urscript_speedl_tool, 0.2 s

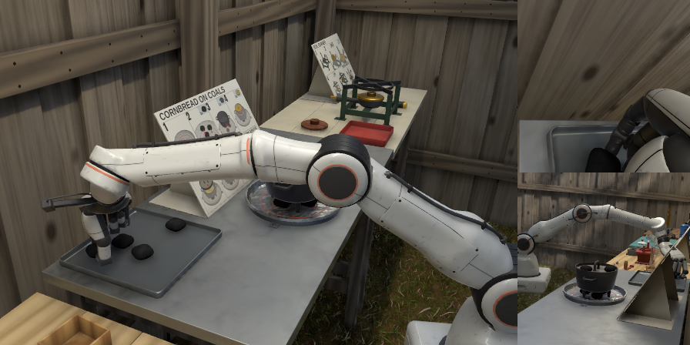R -346 626 908, -1 100 -1, -45 0 89, 22, tips 24 36 154, 24 97 156, 9 61 93, -14 58 83, -30 58 75. Base. Camera 638, 1 42 91, 100 -2 0

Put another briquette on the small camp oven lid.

speedl(in_tool([0.000, -0.003, -0.086, 0.00, 0.00, -0.02]), a=5)
rq_move(241)
set_thumb([0.000, 0.000, 0.000])
set_index([0.002, -0.006, -0.001])
set_middle([0.000, 0.006, -0.006])
set_ring([0.000, 0.002, -0.006])
set_little([-0.001, 0.002, -0.005])
set_base([0.000, 0.000, 0.00])
